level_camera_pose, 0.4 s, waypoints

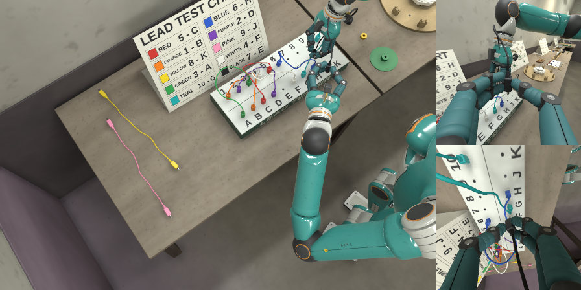R 292 1174 705, -18 96 -19, 51 -7 -86, 5, tips 0 -11 145, 12 12 147, -12 9 146. L 302 1066 580, 25 15 96, 97 0 -25, 9, tips 0 12 143, 12 -14 146, -12 -13 145. Base. Camera 1351, 0 95 32, 100 0 0
R573793426482596481551493414005t500500500i500500500m500500500 L575766395525515596597500475009t500500500i500500500m500500500 B500500500

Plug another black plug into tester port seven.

R562793435486597482552492415000t500514493i500484493m500492496 L572778393501515599600499499000t500488495i500510496m500509496
